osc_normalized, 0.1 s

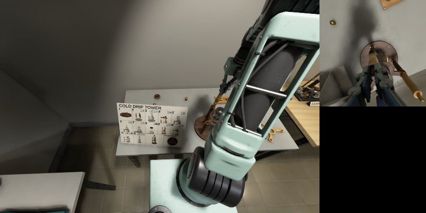R 462 -244 1057, 0 0 -100, -18 -98 0, 9. Base. Camera -8 132 1575, 58 -2 -82, -4 -100 0

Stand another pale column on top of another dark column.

[0.006, 0.002, -0.033, 0.000, 0.000, 0.000, 1.00, 0.000, 0.000, 0.000]
